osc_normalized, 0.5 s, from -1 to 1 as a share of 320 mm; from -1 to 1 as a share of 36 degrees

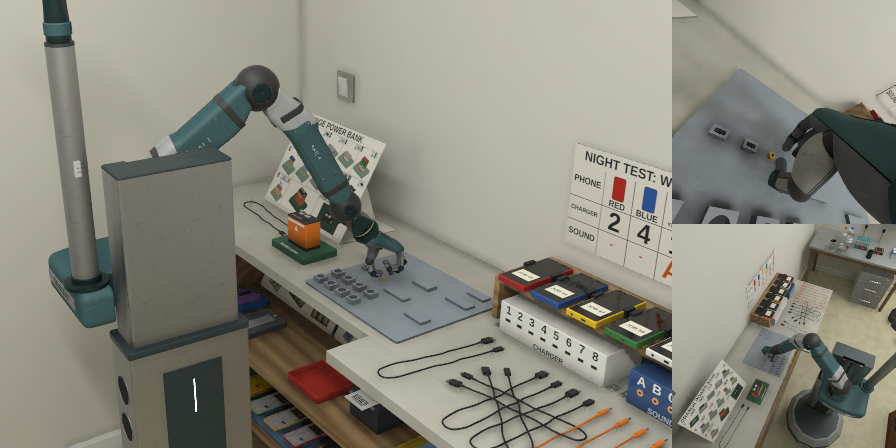R -67 -559 21, 0 0 -100, -25 -97 0, 6, tips 17 32 106, 18 62 108, 6 43 74. Base. Camera -1641 599 960, 78 -50 -38, -54 -84 0

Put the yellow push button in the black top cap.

[0.018, -0.011, -0.041, -0.010, 0.008, 0.026, 0.88, 0.000, 0.000, 0.000, 0.000, 0.000, 0.000, 0.000, 0.000, 0.000, 0.000, 0.000, 0.000]
